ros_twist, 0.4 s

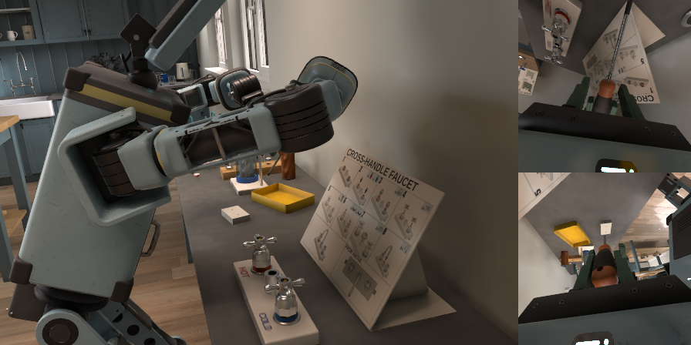R 450 -10 302, -25 62 -74, -93 -37 0, 33. L 434 18 277, 26 -65 -71, 93 37 0, 50. Base. Camera 111 -1109 570, 21 93 -29, 97 -24 -7

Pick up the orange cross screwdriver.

right_twist: {linear: {x: -0.002, y: -0.003, z: -0.001}, angular: {x: 0.00, y: -0.09, z: 0.10}}
right_gripper: {position: 0.000}
left_twist: {linear: {x: -0.029, y: 0.112, z: 0.090}, angular: {x: 0.09, y: 0.01, z: 0.01}}
left_gripper: {position: 0.050}
cmd_vel: {linear: {x: 0.000, y: 0.000}, angular: {z: 0.000}}
